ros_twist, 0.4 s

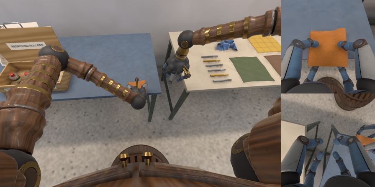R 603 -256 148, 0 0 -100, 51 86 0, 55, tips 0 -37 179, 37 0 179, 0 37 179, -37 0 179. L 589 -14 6, 67 0 -74, 52 -71 47, 92, tips 0 56 179, 56 0 179, 0 -56 179, -56 0 179. Base. Camera 106 -6 793, 51 -3 -86, -7 -100 0

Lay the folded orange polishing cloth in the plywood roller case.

right_twist: {linear: {x: 0.000, y: 0.000, z: 0.000}, angular: {x: 0.00, y: 0.00, z: 0.00}}
right_gripper: {position: 0.055}
right_thumb: {thumb_x: 0.000, thumb_y: 0.000, thumb_z: 0.000}
right_index: {index_x: 0.000, index_y: 0.000, index_z: 0.000}
right_middle: {middle_x: 0.000, middle_y: 0.000, middle_z: 0.000}
right_ring: {ring_x: 0.000, ring_y: 0.000, ring_z: 0.000}
left_twist: {linear: {x: -0.002, y: 0.001, z: 0.004}, angular: {x: 0.00, y: 0.00, z: 0.00}}
left_gripper: {position: 0.081}
left_thumb: {thumb_x: 0.000, thumb_y: -0.016, thumb_z: -0.003}
left_index: {index_x: -0.022, index_y: 0.000, index_z: -0.004}
left_middle: {middle_x: 0.000, middle_y: 0.021, middle_z: -0.004}
left_ring: {ring_x: 0.021, ring_y: 0.000, ring_z: -0.004}
cmd_vel: {linear: {x: 0.000, y: 0.000}, angular: {z: 0.000}}
